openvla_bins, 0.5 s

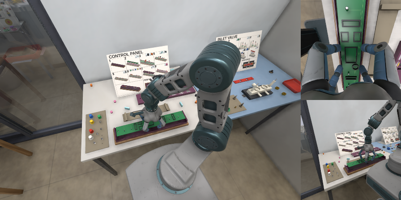R 6 132 768, 0 60 80, 49 -70 52, 80, tips 0 -49 157, 50 0 157, 0 50 157, -49 0 157. Base. Head -23 52. Camera 759, 0 -61 -79

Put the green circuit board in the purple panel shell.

128 133 135 128 128 128 103 128 128 128 128 128 128 128 128 128 128 128 128 128 128 128 128 128
